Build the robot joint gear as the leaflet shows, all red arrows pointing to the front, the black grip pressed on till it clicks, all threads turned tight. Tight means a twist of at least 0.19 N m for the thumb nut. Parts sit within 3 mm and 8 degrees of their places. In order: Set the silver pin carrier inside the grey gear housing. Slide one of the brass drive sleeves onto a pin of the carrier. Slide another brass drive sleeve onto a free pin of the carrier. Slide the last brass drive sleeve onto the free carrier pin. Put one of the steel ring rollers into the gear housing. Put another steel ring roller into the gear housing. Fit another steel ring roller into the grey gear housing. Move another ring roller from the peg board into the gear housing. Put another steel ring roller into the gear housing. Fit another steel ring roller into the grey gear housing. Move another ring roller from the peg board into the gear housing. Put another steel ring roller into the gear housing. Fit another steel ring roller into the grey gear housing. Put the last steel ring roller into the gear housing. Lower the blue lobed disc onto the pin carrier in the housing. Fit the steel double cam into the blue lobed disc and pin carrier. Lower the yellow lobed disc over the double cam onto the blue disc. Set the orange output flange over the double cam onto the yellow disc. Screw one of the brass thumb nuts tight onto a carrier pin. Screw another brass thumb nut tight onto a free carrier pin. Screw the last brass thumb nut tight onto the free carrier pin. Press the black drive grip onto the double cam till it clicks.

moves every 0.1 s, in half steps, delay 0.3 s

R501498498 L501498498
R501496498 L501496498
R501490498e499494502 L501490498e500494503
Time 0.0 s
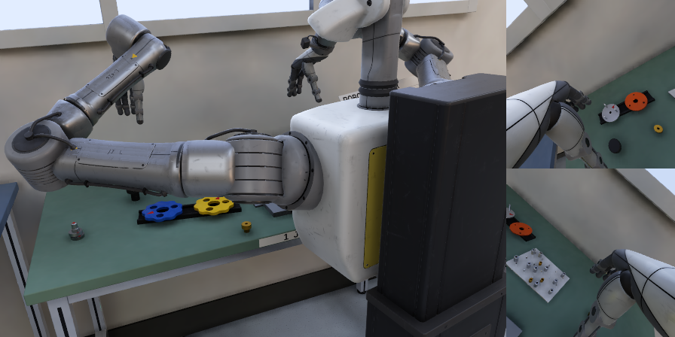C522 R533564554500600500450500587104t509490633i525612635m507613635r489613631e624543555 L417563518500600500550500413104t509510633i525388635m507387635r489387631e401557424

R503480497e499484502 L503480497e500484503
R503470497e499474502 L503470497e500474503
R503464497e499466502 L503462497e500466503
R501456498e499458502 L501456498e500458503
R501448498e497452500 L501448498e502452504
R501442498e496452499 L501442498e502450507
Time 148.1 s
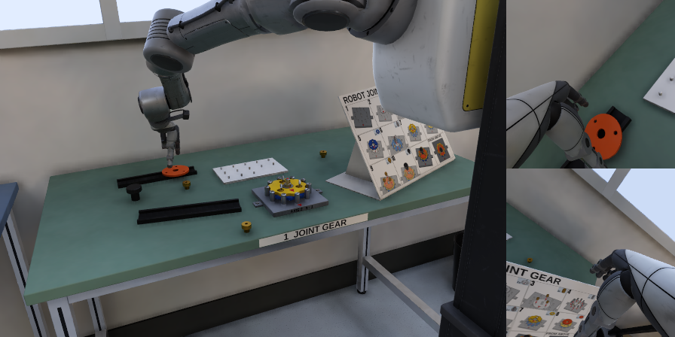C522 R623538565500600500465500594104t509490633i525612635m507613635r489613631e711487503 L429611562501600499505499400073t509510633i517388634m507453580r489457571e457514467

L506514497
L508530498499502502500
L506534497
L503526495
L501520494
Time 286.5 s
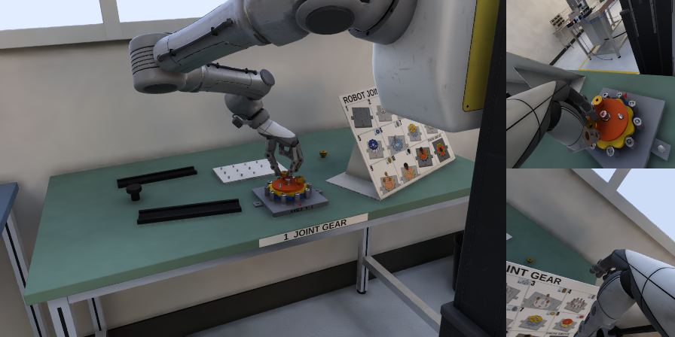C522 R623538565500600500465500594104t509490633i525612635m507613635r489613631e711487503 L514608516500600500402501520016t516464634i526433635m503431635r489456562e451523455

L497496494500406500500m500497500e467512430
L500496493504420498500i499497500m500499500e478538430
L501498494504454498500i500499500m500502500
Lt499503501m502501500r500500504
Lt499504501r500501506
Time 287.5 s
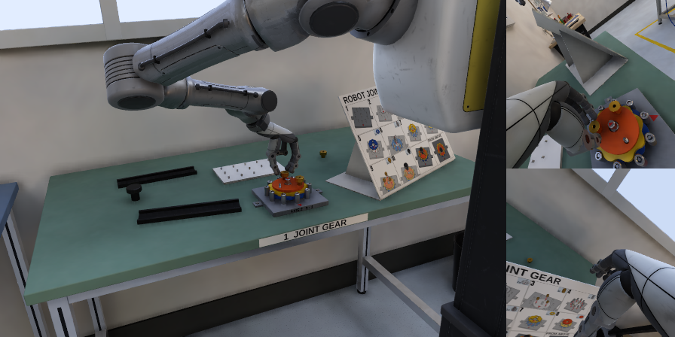C522 R624538565500600500465500594104t509490633i525612635m507613635r489613631e711487503 L514607516500600500413500450025t515470634i525428635m505428635r489457569e443527438

L501510498500502500500m500504500
L499506497500506500500t500497500i500499500m500499500
L499500497500510500500
L499500497500514500500t500502500i500501500m500501500
L498500499500530500500t501490497i499508499m500508498r500500499
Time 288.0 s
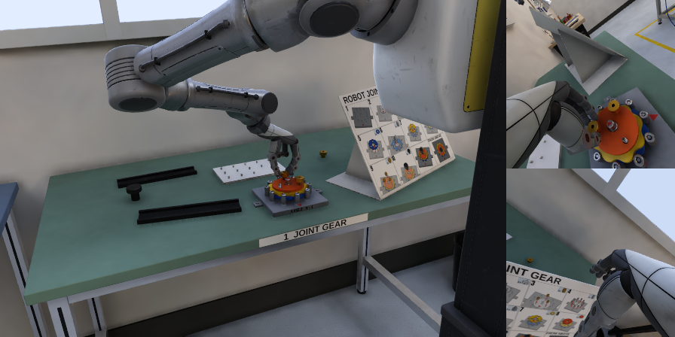C522 R624538565500600500465500594104t509490633i525612635m507613635r489613631e711487503 L514608516500600500413500451019t516467634i526432635m507431635r489457572e443528438

L498498499500548500500t503474490i498516495m499515494r500500497
L498498499500560500500t505461481i496521491m499520490
L501496498500566500500t504463482r500500497
L501496498500568500500t504463482i496521491m499519491r500500497
L500496500500568500500t504463482r500500497
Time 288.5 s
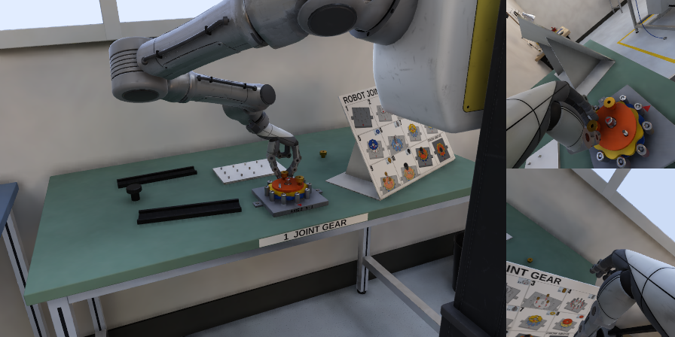C522 R624538565500600500465500594104t509490633i525612635m507613635r489613631e711487503 L514609516500600501404500472016t516465633i526433635m507432635r489457570e444524444

L500496500499548502500t504463482r500500497
Lt504464482r500499497
Lt504463482m502517492r500499497
L499496497500502500500t503463481i497522491r500499497
Lt503463482
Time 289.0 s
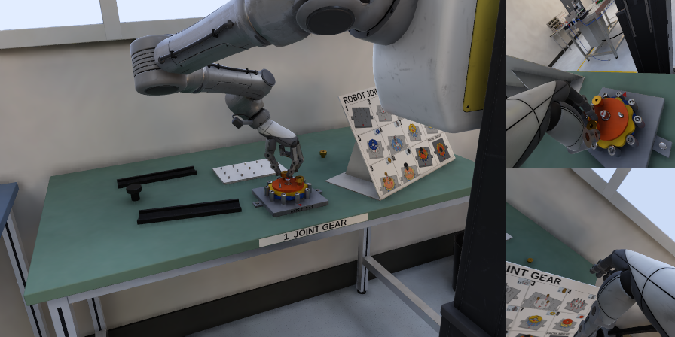C522 R623538565500600500465500594104t509490633i525612635m507613635r489613631e711487503 L514609516501600501403500526013t516463633i525433635m504435634r489457565e452524456

Lt503463482r500499498
Lt502468485i497520492m499514493
L499496495t501486495i499508497m499506497r500499500
Lt500500499i499500500m500499500r500501501
L500494496t500501500i500499500
L500494496m501499500
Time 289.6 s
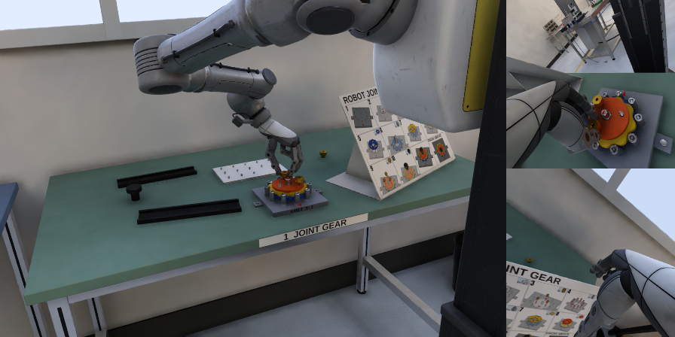C522 R624538565500600500465500594104t509490633i525612635m507613635r489613631e712487503 L514608517500600500404500527014t516464633i526433635m506434634r489455561e452524456

L499492495t500499500i500499500
L499488497t500500499i500498500m500498500
L503478506500494500500t499505500i500494500m500494500r500500502
L510470522500488500500t499509500i500493500m500491500r500501505
L526476550500476500500t499507501i500495500m500494500r500501506
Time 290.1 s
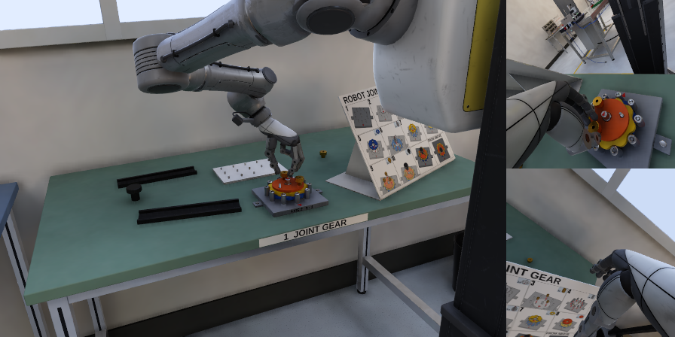C522 R624538565500600500465500594104t509490633i525612635m507613635r489613631e711487503 L514607516500600500404500528020t516467634i526431635m507432635r489456562e452524456

L543490578500462500500r500501506e537502544
L553500596500454500500r500500504e549508554
L556502602500450500500r500500503e556510555
L556504602503450499500e559512553
L556504602504450500500
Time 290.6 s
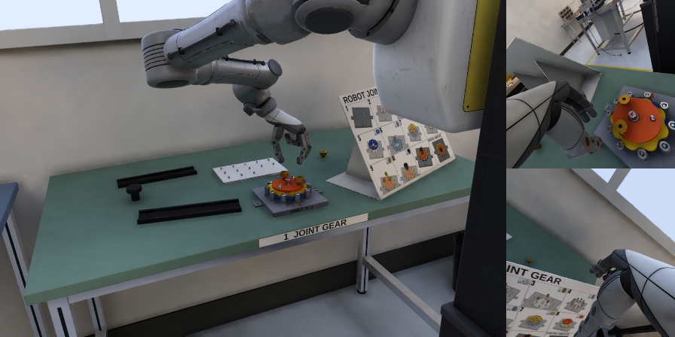C522 R624538565500600500465500594104t509490633i525612635m507613635r489613631e711487503 L521603529500600500400500507035t514475634i526424635m507424635r489457569e455522461

L556504599504450500500
L555502601503450499500
L555504601503450499500
L556504602503450502500
L556506599503450502500e607504551
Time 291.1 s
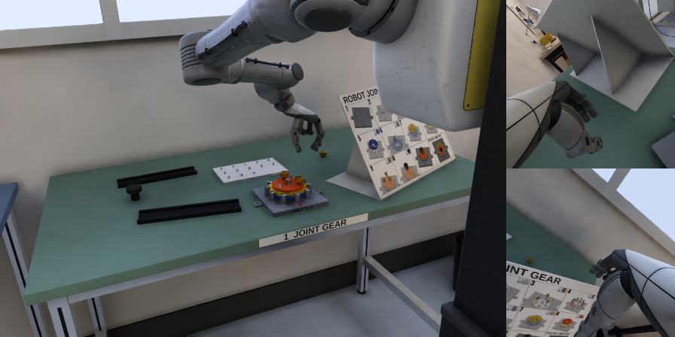C522 R624538565500600500465500594104t509490633i525612635m507613635r489613631e711487503 L536604556500600499407500463035t514475634i526424635m507424635r489457571e471525475

L553508596504452500500e620504549
L539516571504464500500
L524526542503478502500
L509522517503488502500
hold
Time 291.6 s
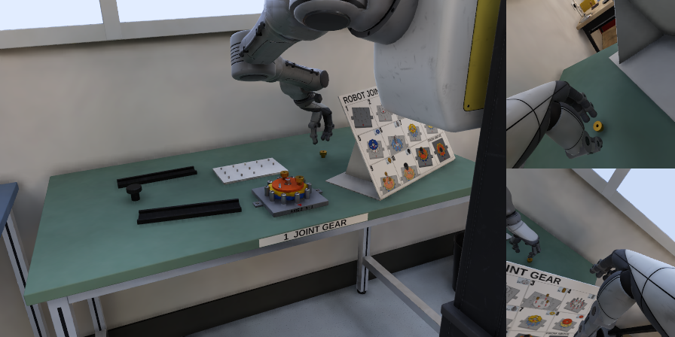C522 R624538565500600500465500594104t509490633i525612635m507613635r489613631e711487503 L550607583501600499431499428035t514475634i526424635m507424635r489457571e497526488

L498500496
hold
hold
hold
hold
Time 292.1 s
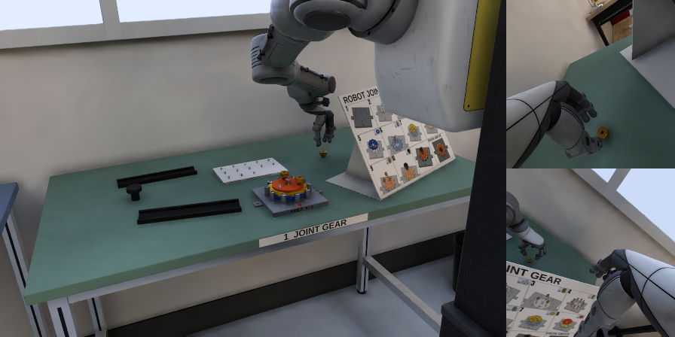C522 R623538565500600500465500594104t509490633i525612635m507613635r489613631e711487503 L552611587500600500437500423035t514475634i526424635m507424635r489457571e508528490

L500496493
hold
L498496492
hold
L500496493
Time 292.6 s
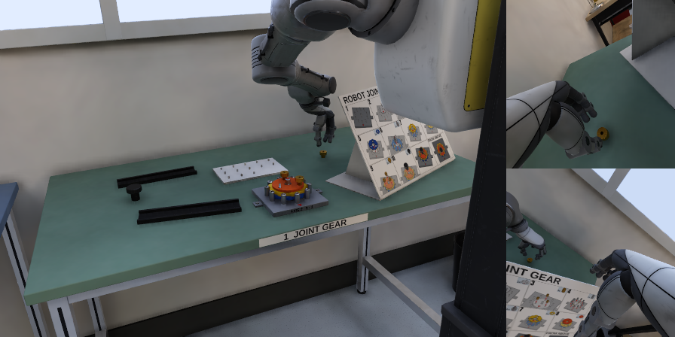C522 R624538565500600500465500594104t509490633i525612635m507613635r489613631e711487503 L553611587500600500437500423035t514475634i526424635m507424635r489457571e508529490

hold
L499502495t500498500i500503500m500502500
L499516495t501495500i500505500m500504500
L499528495i500505500m500504500
L499536495t501496500i500505500m500504500
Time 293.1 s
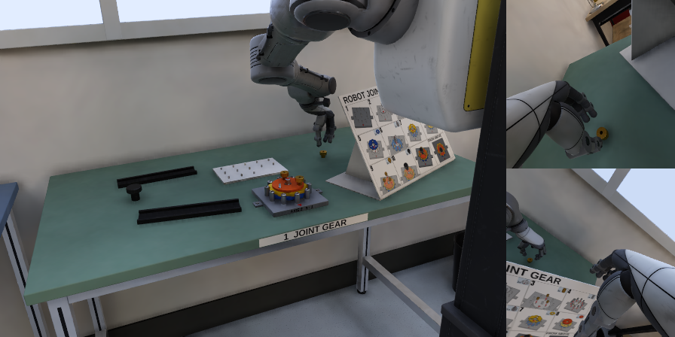C522 R624538565500600500465500594104t509490633i525612635m507613635r489613631e711487503 L553611587500600500437500423035t514475634i526424635m507424635r489457571e508529490

L499534495t501497500i500505500m500504500
L500524493t501497500i500505500m500504500
L500508493t501497500i500505500m500504500
L498498492t500501500i500505500m500504500
L498496492i500500499m500505500
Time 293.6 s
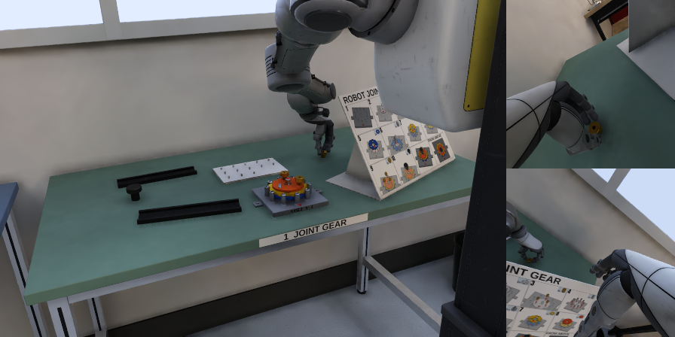C522 R624538565500600500465500594104t509490633i525612635m507613635r489613631e711487503 L552619587500600500437500423021t515469634i526432636m507430635r489457571e516533490

Lt500494499i499503499m500502499
Lt502485496i499505498m500503498r500499497
L500492493t502482495i499507498m500504497r500500497
L500478493t501486496r500500497
L500452493t501487497m499506498r500500497
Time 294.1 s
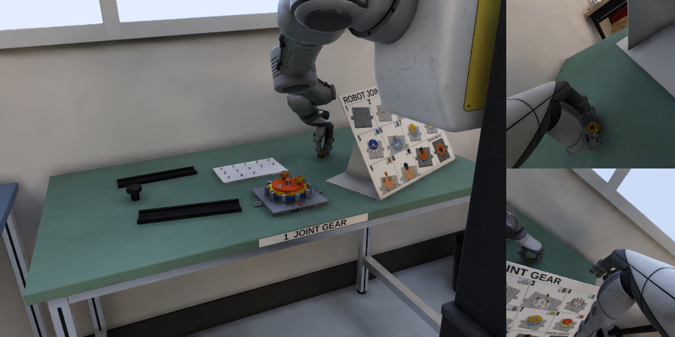C522 R624538565500600500465500594104t509490633i525612635m507613635r489613631e711487503 L552620587500600500437500423018t515469634i526435635m507434635r489457571e520534490

L488430489501496498500t501488497r500500497
L465416473501486498500t501485496i498508498m499507498r500500497
L439424453501472498500t501483495i498509497m500508497r500499497
L417454436501460498500t501481494i498510497m500509496r500499497
L402484427499452497500t501482494r500499497
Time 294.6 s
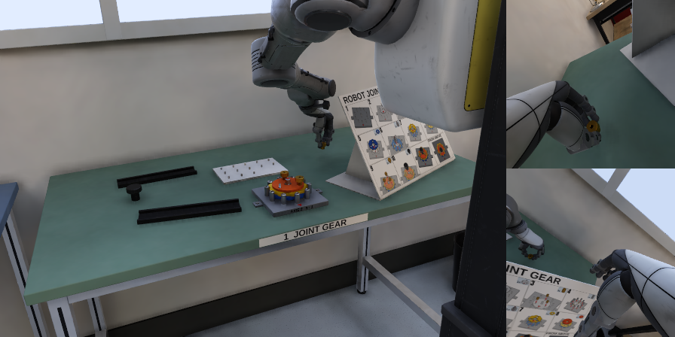C522 R624538565500600500465500594104t509490633i525612635m507613635r489613631e711487503 L551610586500600500438500421016t516466634i526435635m506434635r489456566e508530490

L394496424499448497500t501482494r500499498e401532424
L397498422499446497500t501482494
L403500416500446500500t501482494r500499499
L414500406500444500500t501482494r499499499
L428498393500440500500t501482494e450538418
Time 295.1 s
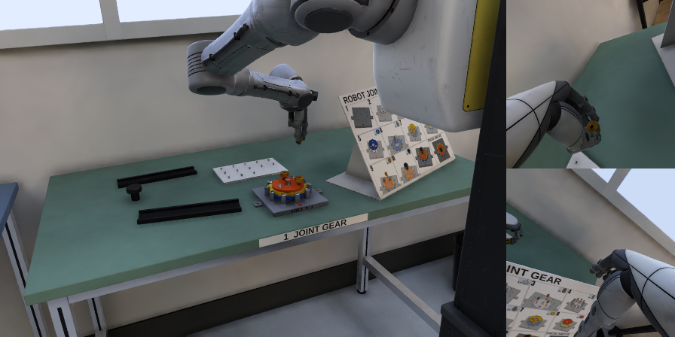C522 R623538565500600500465500594104t509490633i525612635m507613635r489613631e711487503 L528602570500600501474501404015t516466634i526435636m506434635r489455561e474530475

L445498383499438502500t501482494e462536422
L467498377499440502500t501482494e477540431
L488500373497442501500t501482494e491546439
L501500371497444501500t501482494e503552446
L509500373497446501500t501482494e514556452
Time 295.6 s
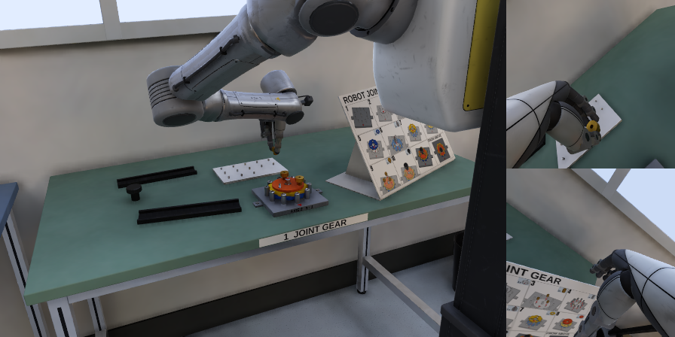C522 R624538565500600500465500594104t509490633i525612635m507613635r489613631e712487503 L509601544500600503526503403015t516466634i526435636m506434635r488454560e458540453

L512502373497446501500t501482494e522558457
L511508386496452502500t500482494e528556461
L508522419496466502500t500482494e527544469
L505528452496480502500t500482494e520530482
L501520478t500482494
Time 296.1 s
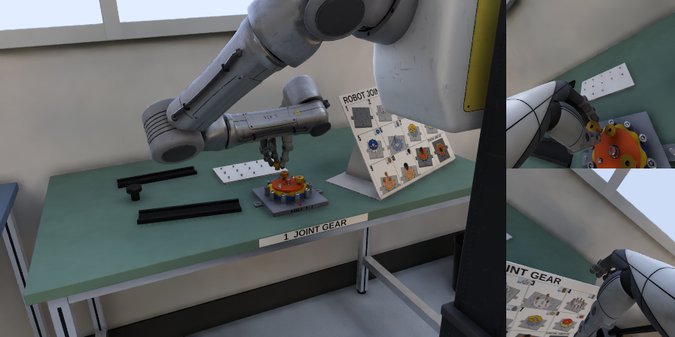C522 R624538565500600500465500594104t509490633i525612635m507613635r489613631e711487503 L510600511500600503568503427015t516466634i526435636m506434635r488454560e458553437

Lt500482494
Lt500484495m500507497
Lt499488497i499507498m500505498
Lt499488497
Lt499488497
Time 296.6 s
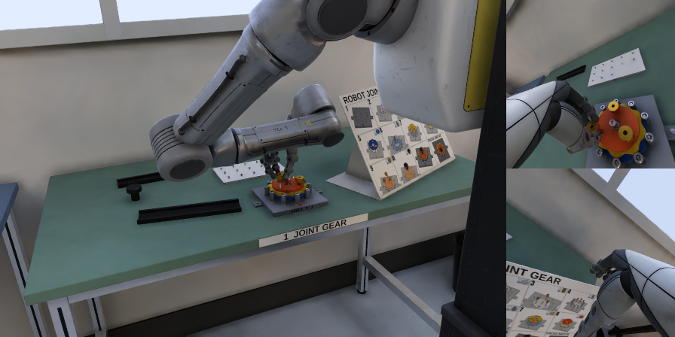C522 R624538565500600500465500594104t509490633i525612635m507613635r489613631e711487503 L511605503498600502577503436015t516466634i526435636m506434635r488454560e461560432

L498500499t499487496
Lt499487496
L498500499t499487496
Lt499487496
Lt499487496
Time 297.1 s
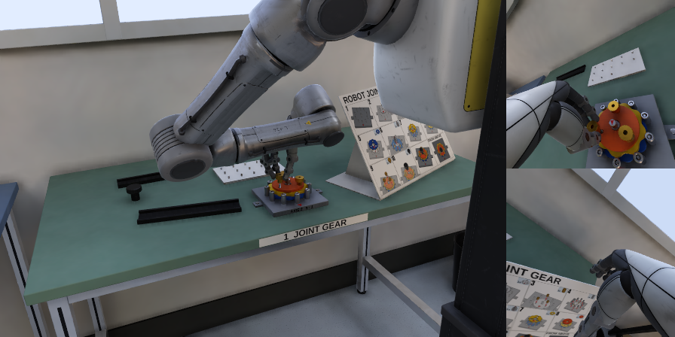C522 R624538565500600500465500594104t509490633i525612635m507613635r489613631e711487503 L511605503498600501577502436016t516467634i526435636m507434635r488454560e461560432

Lt499487496
L498500499501500498500t499487496
L498502499503500495500t499487496
L498502499t499487496
L499502497t499487496
L499506497500502500500t499487496
L499510497500508500500t499487496
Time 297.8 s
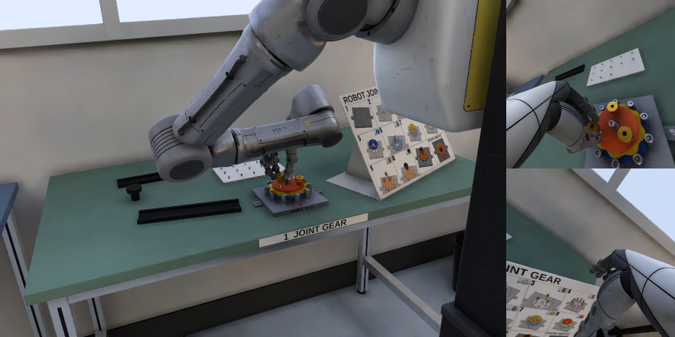C522 R624538565500600500465500594104t509490633i525612635m507613635r489613631e711487503 L511605503500600502577501436016t516466634i526435636m507434635r488454560e461560431

L498510499502516501500t499487496
L499508497502522501500t499488496
L498504496501518498500t499488496
Lt499488496
Lt499486496i498508497m500506498
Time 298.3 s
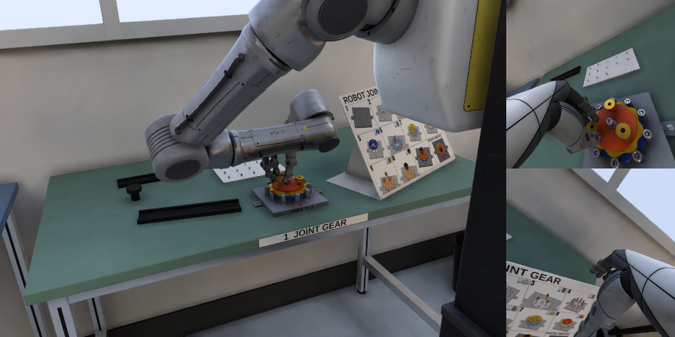C522 R624538565500600500465500594104t509490633i525612635m507613635r489613631e711487503 L511608503500600503572502430016t516466634i526435636m507433635r488454560e460559430

L499500497500500500500t499486496
L499500497500504500500t499485496
L499500497500538500500t499485495m500507497e466462492
L499502497500582500500t499485495
L498504496500608500500t499483495i498509497e418396471
L498502496501616498500t500481494i498510497m500508497
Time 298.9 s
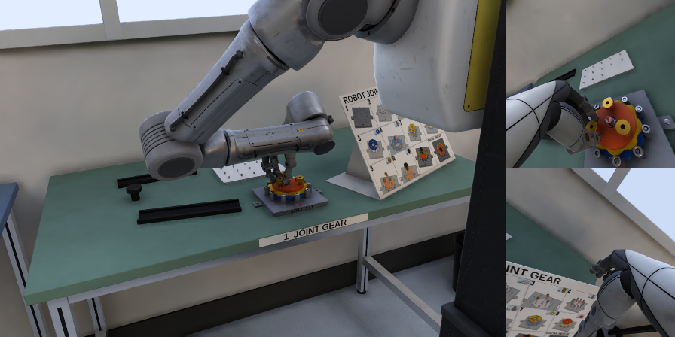C522 R624538565500600500465500594104t509490633i525612635m507613635r489613631e711487503 L511608503501600503567502426016t516467634i526435635m507434635r488454560e457557428

L498502496499616497500t500478493i498511496m499509496e439382497
L498502496498616499500t500479493
L498502496499612497500t500479493
L499502497499608497500t500479493
L496500500499578497500t500479493e511386597
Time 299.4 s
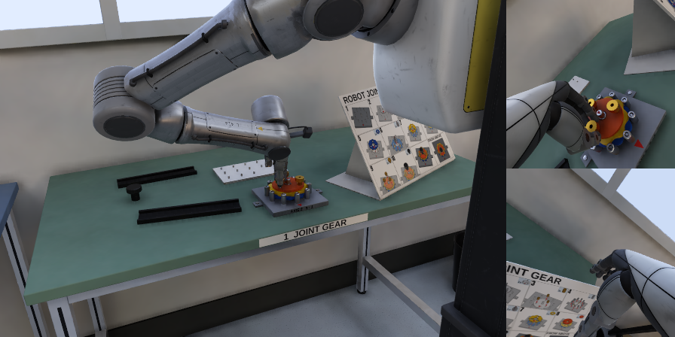C522 R623538564500600500465500594104t509490633i525612635m507613635r489613631e711487503 L511608503501600501484502401015t516466634i526436635m507434634r488454560e440532424

L496498500499536497500t500479493
L497500498498510499500t499479493
Lt499479493
Lt499479493
Lt499479493
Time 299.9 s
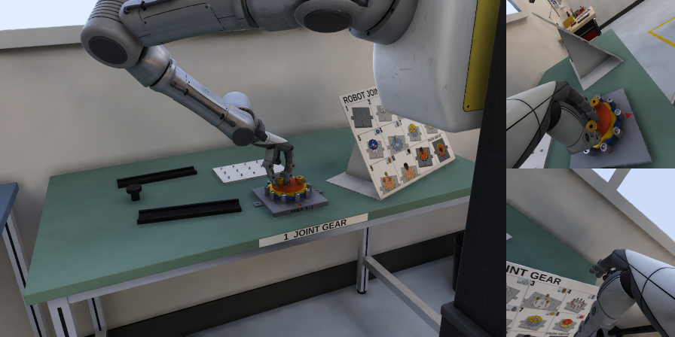C522 R624538565500600500465500594104t509490633i525612635m507613635r489613631e711487503 L511608503503600500420502440015t516466634i526436635m506434634r488454560e438506440

L498500499t499480493e501510498
Lt499480493e497524485
Lt499479493e495532476
Lt499479493e496536475
Lt499480493e496540470
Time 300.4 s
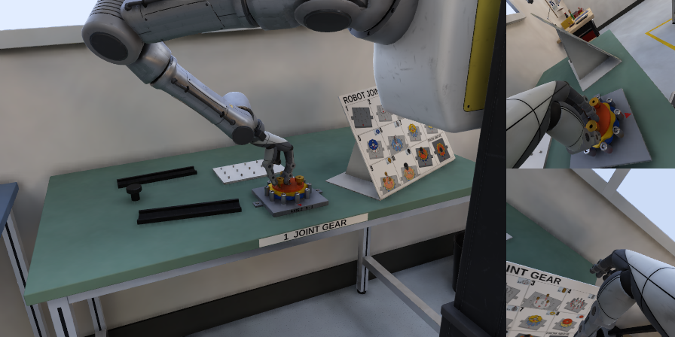C522 R624538565500600500465500594104t509490633i525612635m507613635r489613631e711487503 L511608503503600499420502441015t516466634i526436635m506434634r488454560e438505441

Lt499480493e500550468
Lt499479493e502556464
Lt498479493
Lt498479493
Lt498480493
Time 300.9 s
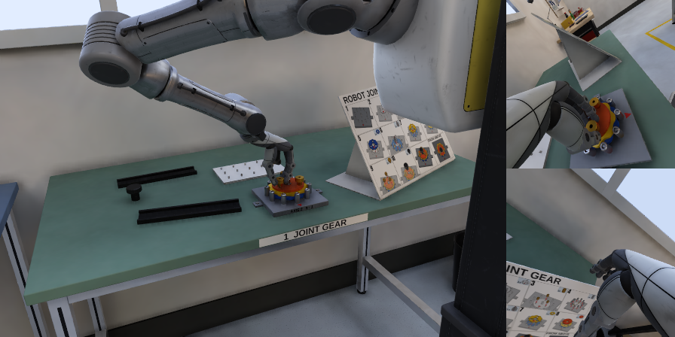C522 R624538565500600500465500594104t509490633i525612635m507613635r489613631e711487503 L511608503503600499420502441015t516466634i526436635m506434634r488454560e437515433

Lt498480493
Lt498480493
Lt498485496i498508498m500506498
L497494498502498504500t499496499i499502499m500502499
L497490498503496506500t500501500i500500499m500499500
L497488498i500500499
L499488497500490500500t500501500i500501500
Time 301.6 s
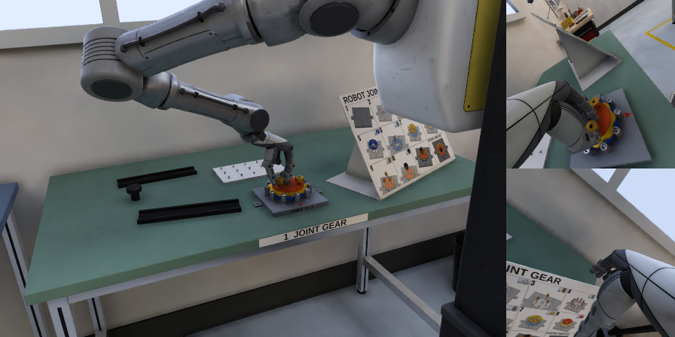C522 R624538565500600500465500594104t509490633i525612635m507613635r489613631e711487503 L511608503503600499420502441015t516466634i526435635m506434634r488454560e437520430

L502492497500456500500t500501500i500501500m500500499
L503496495500422500500t500502500i499500500m500498500
L500496496502404501500t500502500m500498500
L500498496503400499500t500501500i499499499
L501500498503398499500
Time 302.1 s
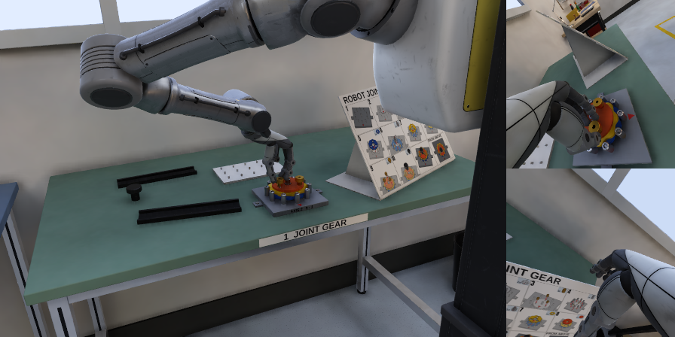C522 R624538565500600500465500594104t509490633i525612635m507613635r489613631e711487503 L510606503500600500429500430019t516468634i527432636m506432634r488454560e437525424

L503500499502398501500i500501499m500501500
L503500499501400503500
L503500499501400503500
L503498499501400503500i500501500e611586544
L505498499501410503500
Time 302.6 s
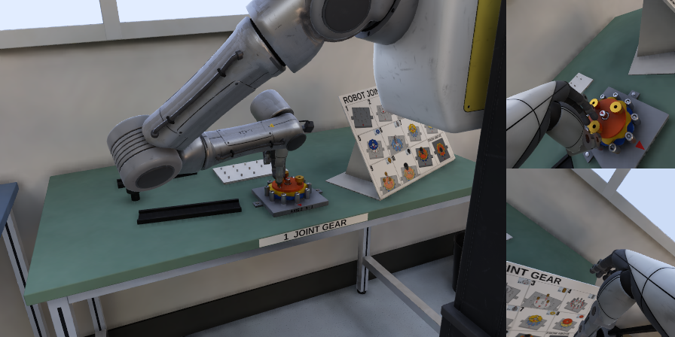C522 R624538564500600500465500594104t509490633i525612635m507613635r489613631e711487503 L510606503501600500509500400022t515469634i526431635m506430634r488454560e453557411

L506498497501444503500
hold
hold
hold
L498506499t500499501i499499501m501500501r501503511
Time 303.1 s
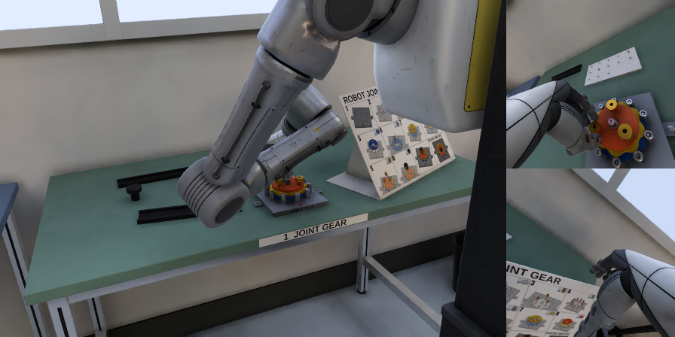C522 R624538565500600500465500594104t509490633i525612635m507613635r489613631e711487503 L511606503501600501576500435021t515469634i526432635m506431634r488454560e477577418

L500510500497502501500t501496501m501503501
L501508498497506501500
L499500497500518500500t500496499i500503499m500501499
L498500496501554498500t501490497i500507498m500504498r500499498e431458479
L498500496501592498500t501483494i499510497m499508496r500500497
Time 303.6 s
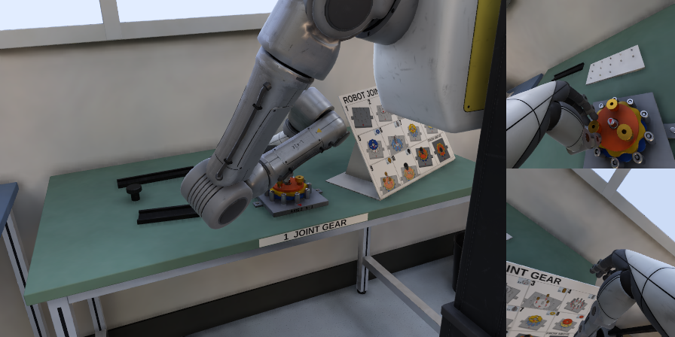C522 R624538565500600500465500594104t509490633i525612635m507613635r489613631e711487503 L511607503500600500577500436021t515468635i525430636m507431635r489457569e478577418

L497498498500612500500t501482494m499509497r500500497e378400466
L497498498501616498500t502481493i498510497m500509496r500500497
L497498498499616497500t502480493r500500497
L497498498499616497500t501480493r500500497e408364527
L498498499499616497500t501481493r500499497
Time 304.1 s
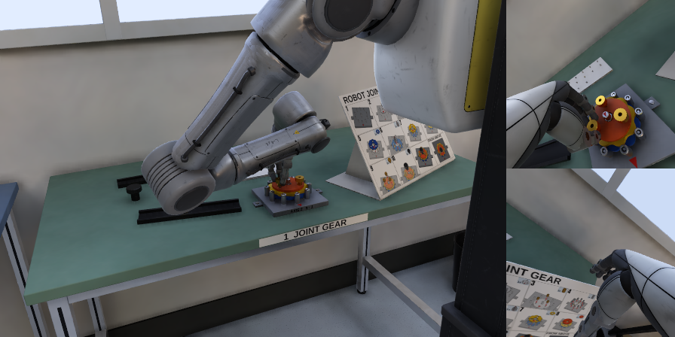C522 R624538564500600500465500594104t509490633i525612635m507613635r489613631e711487503 L511608503499600499529500404016t516465634i526433635m506433635r489457568e459564413

L498498499499612495500t501480493r500499497
L498496499499596495500t501480493r500499497
L496496500499578497500t501480493r500499497
L496498500498570499500t501480493
L496498500499570502500t501480493r500499499e526424598
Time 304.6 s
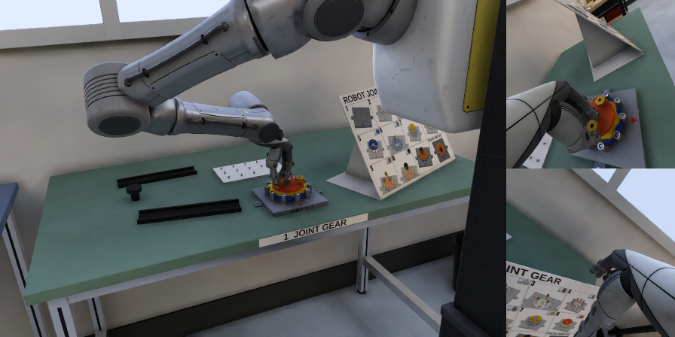C522 R623538565500600500465500594104t509490633i525612635m507613635r489613631e711487503 L510608503498600500432499427015t516465634i526433635m507433634r489456563e438529423

L497496501499574502500t501481493i498511496r500499499e527488562
L500496500498578499500t501481493i498512496
L500496500497590498500t501481493
L500496500498604499500t501481493e549522575
L503496499497612501500t501482493
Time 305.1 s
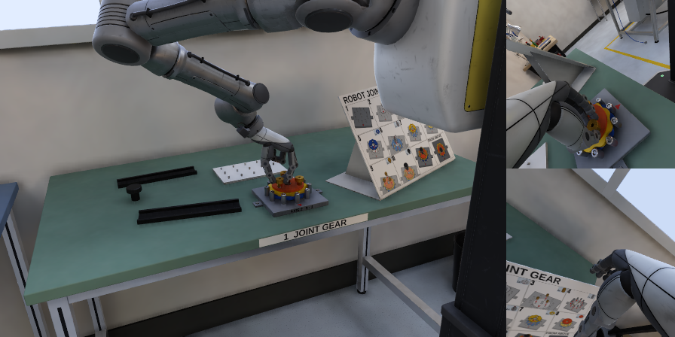C522 R624538565500600500465500594104t509490633i525612635m507613635r489613631e711487503 L510608503498600501401499485015t516464634i526432635m507433634r489454560e441507445

L503496499497616501500t501482493
L503496499499616502500t501481493e570508582
L501496498499616502500t501481494
L501496498499616502500t501481493e568494570
L501496498499618502500t501481493
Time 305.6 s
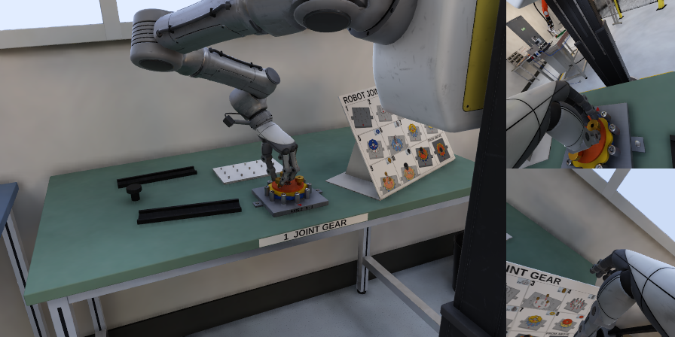C522 R624538565500600500465500594104t509490633i525612635m507613635r489613631e711487503 L510608504501600500436500577015t516464633i526432635m507433634r489454560e456514466

L501496498501618503500t501481493e558478555
L501496498501614503500t501481493
L501496498501582503500t501481493e534482529
L501496498501538503500t501481493
Lt501482493m499508497
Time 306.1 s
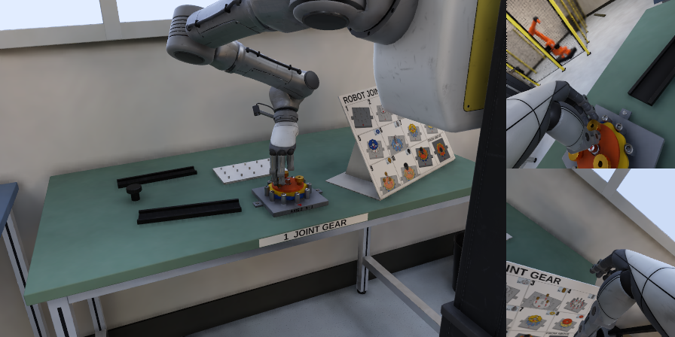C522 R624538565500600500465500594104t509490633i525612635m507613635r489613631e711487503 L511608504501600500525500597015t516464633i526433635m507433634r489454560e468511477

Lt500488496i498508497m500505498
L498496499500500500500t500488496
Lt500488496
Lt500492498i499505499m500504499
Lt500498500i500501500m500501500
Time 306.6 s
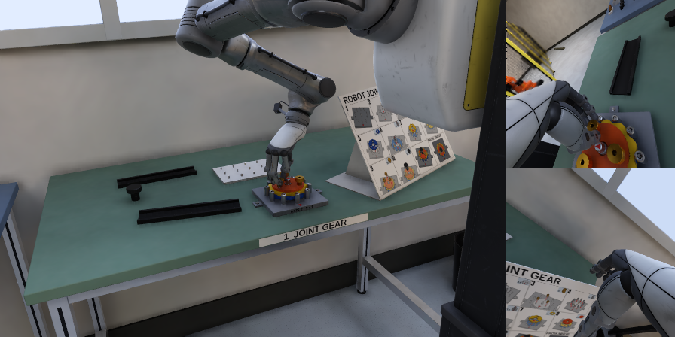C522 R623538565500600500465500594104t509490633i525612635m507613635r489613631e711487503 L511608504500600500558500581016t516465633i526432635m507433634r489454560e472509481

L499494497500498500500t500501500i501500500m499500500
L499492497i500500499
L499492497500484500500t500501499i500499499m500500499
L498492499500442500500i499499500m500499499
L497494498501404498500t500501500e470512476
L495498497501388498500m500499500
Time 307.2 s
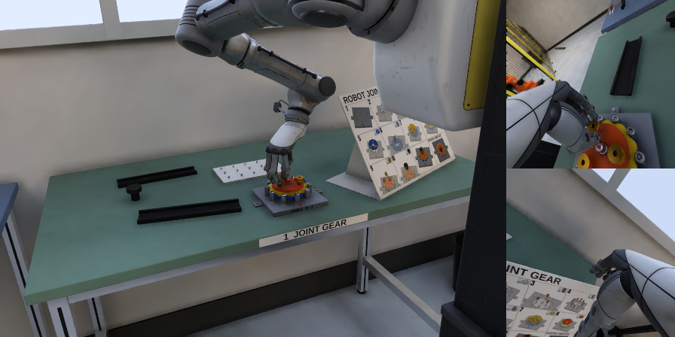C522 R624538565500600500465500594104t509490633i525612635m507613635r489613631e711487503 L511607504500600500557501582019t516466634i526431635m506431635r489454560e472508481

L495500497500386500500r500500501e452510456
L498500496500384500500r500501502
L498498496501384498500t500501500r500501503e440500440
L496498495501384498500
L496498495501384498500
